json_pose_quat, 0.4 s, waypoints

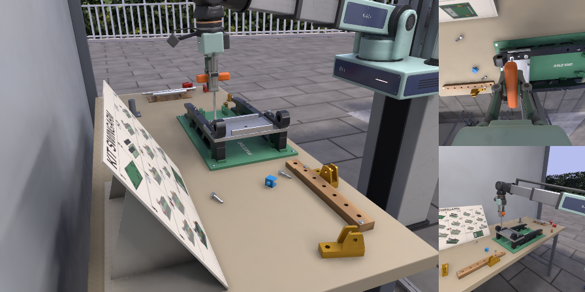R 760 178 1018, -2 0 -100, -6 -100 0, 16. Base. Camera 1010 989 1237, -28 -86 -43, -95 32 -3
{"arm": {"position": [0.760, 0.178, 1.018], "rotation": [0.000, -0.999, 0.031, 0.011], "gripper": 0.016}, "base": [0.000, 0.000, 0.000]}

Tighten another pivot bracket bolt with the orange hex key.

{"arm": {"position": [0.758, 0.182, 1.018], "rotation": [-0.005, -0.894, -0.447, 0.010], "gripper": 0.000}}
